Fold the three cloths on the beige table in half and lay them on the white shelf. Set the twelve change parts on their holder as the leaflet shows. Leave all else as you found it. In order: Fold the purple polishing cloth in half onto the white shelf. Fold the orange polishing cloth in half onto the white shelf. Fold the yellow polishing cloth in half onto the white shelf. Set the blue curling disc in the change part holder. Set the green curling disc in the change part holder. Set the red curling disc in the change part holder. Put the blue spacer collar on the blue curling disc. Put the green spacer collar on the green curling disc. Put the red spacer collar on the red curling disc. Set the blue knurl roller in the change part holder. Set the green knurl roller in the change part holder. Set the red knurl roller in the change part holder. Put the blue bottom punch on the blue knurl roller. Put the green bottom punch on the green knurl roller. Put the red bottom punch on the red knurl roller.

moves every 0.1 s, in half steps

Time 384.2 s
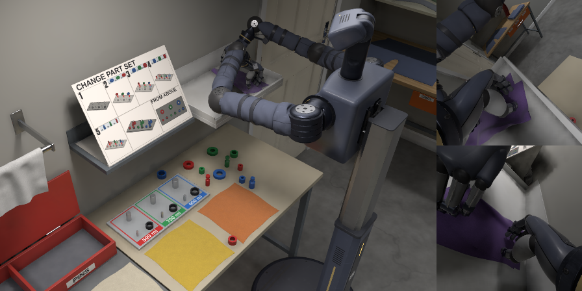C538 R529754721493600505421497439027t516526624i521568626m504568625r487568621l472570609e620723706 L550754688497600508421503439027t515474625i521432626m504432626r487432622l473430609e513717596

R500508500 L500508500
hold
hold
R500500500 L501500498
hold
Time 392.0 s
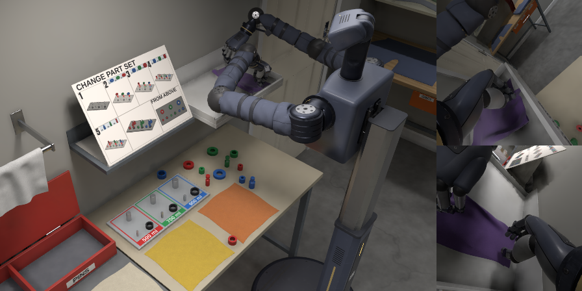C538 R530744721491599508426499432027t515526624i521568626m504568625r487568621l472570609e619718707 L558752689493599515425504434000t512451622i521454624m504449627r487453621l472451609e512716595

L496480502
L496482502
L498484503t503505502i500497501m500501498r500496500l500498500
L499488502l500496500
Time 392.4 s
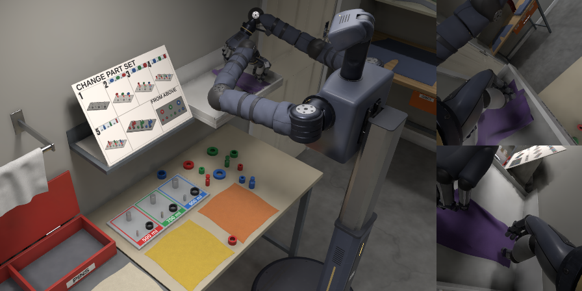C538 R530744721491599508426499432027t515526624i521568626m504568625r487568621l472570609e619718707 L557748689493599515425504434000t512452623i522452625m504449627r487452621l472451609e512714596

L500494500t503502501i499499500m500502498
Lt505485494i498509496m501507496
Lt505479490i498513494m501508495
Lt506479490m501509495
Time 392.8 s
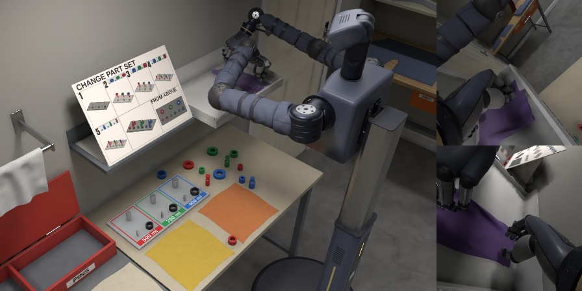C538 R530744721491599508426499432027t515526624i521568626m504568625r487568621l472570609e619718707 L557747689493599515425504434000t512451622i521451625m503447626r487449621l472447609e512713596

L500500500t506480490i499513494
Lt506479489i499514494m501510495
Lt506480490i498512494
Lt505482491i498510495
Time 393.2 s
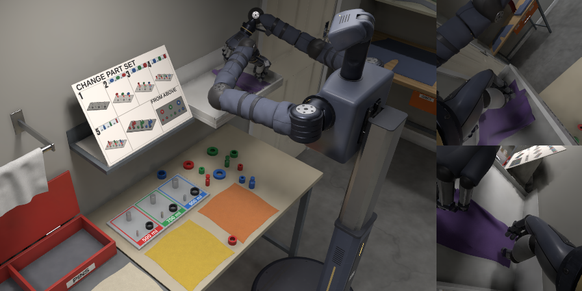C538 R530744721491599508426499432027t515526624i521568626m504568625r487568621l472570609e619718707 L557747689493599515425504434000t513449622i523454624m503447626r487449621l472447609e512713596

Lt506485493i499509496m502509496
Lt504484492
hold
Lt504485492m501509495
Lt504486493i497508496
Lt504485492
Lt505482490i497510495m501510495
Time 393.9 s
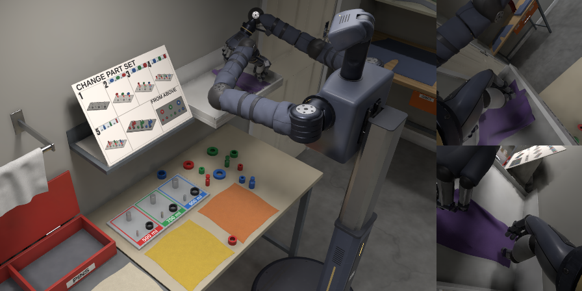C538 R530744721491599508426499432027t515526624i521568626m504568625r487568621l472570609e619718707 L557747689493599515425504434000t513448621i522453624m504447626r487449621l472447609e512713596

Lt505479488i498512494m501511494
Lt506477487i498513493m501512494
Lt507475485i499514492m500513493
Lt508474484i499515492m500514493
